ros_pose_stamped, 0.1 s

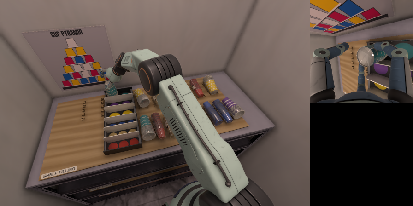R 781 157 166, 53 42 -74, -59 -45 -67, 70, tips 0 -43 146, 38 21 146, -37 22 146. Base. Camera 41 177 737, 59 -28 -75, -43 -90 0
pose: {position: {x: 0.7811, y: 0.1571, z: 0.1657}, orientation: {x: -0.837, y: 0.411, z: -0.154, w: 0.326}}
gripper: {position: 0.0701}
thumb: {thumb_x: 0.0000, thumb_y: -0.0426, thumb_z: 0.1463}
index: {index_x: 0.0376, index_y: 0.0214, index_z: 0.1462}
middle: {middle_x: -0.0374, middle_y: 0.0217, middle_z: 0.1461}
base: {forward: 0.0000, left: 0.0000, turn_left: 0.000}

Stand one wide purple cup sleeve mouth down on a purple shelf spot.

pose: {position: {x: 0.7800, y: 0.1535, z: 0.1792}, orientation: {x: -0.837, y: 0.411, z: -0.154, w: 0.326}}
gripper: {position: 0.0699}
thumb: {thumb_x: 0.0000, thumb_y: -0.0420, thumb_z: 0.1463}
index: {index_x: 0.0376, index_y: 0.0219, index_z: 0.1463}
middle: {middle_x: -0.0375, middle_y: 0.0216, middle_z: 0.1462}
base: {forward: 0.0000, left: 0.0002, turn_left: 0.000}
